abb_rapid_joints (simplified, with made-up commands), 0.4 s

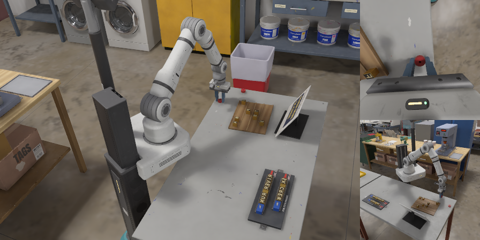R joints -16 48 103 0 28 -9, 576 149 18, 1 0 -100, -42 91 0, 27. Torso joints 598. Base. Camera -589 -1168 1244, 44 66 -61, 79 -60 -9
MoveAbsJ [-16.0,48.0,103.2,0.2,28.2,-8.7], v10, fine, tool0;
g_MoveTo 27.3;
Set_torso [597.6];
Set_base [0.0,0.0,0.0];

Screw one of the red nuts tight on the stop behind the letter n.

MoveAbsJ [-15.9,46.6,103.8,0.2,29.0,-8.8], v20, fine, tool0;
g_MoveTo 17.5;
